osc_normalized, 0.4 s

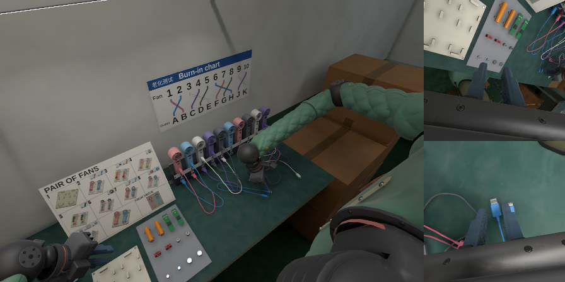R 478 -132 49, -37 -29 -88, -61 79 0, 25. L 486 514 255, 14 -48 -87, 24 -83 50, 24. Base. Camera 122 372 842, 64 -40 -66, -57 -82 -5

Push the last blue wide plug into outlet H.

[0.010, -0.012, -0.171, 0.000, 0.001, 0.049, 0.55, 0.000, 0.000, 0.000, 0.000, 0.000, 0.000, 0.56, 0.000, 0.000, 0.000]
